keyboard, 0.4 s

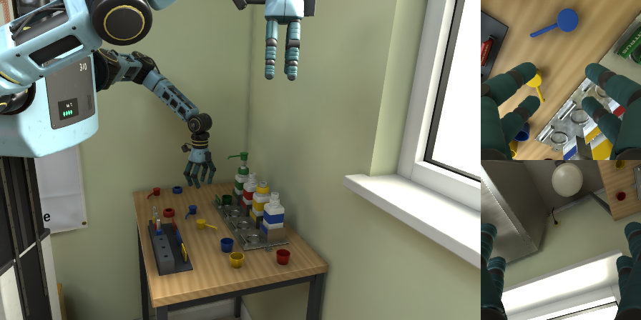R 73 41 670, 0 100 0, 7 0 100, 112, tips 19 -66 131, 19 66 131, -19 66 131, -19 -66 131. L -133 491 1241, 0 100 -1, 62 0 78, 43, tips 18 29 131, 19 -30 131, -19 -29 131, -19 29 131. Base. Camera 642, 1 31 95, 100 -4 0

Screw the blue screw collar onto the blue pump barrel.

L> a43 f30 w82 q45 x1
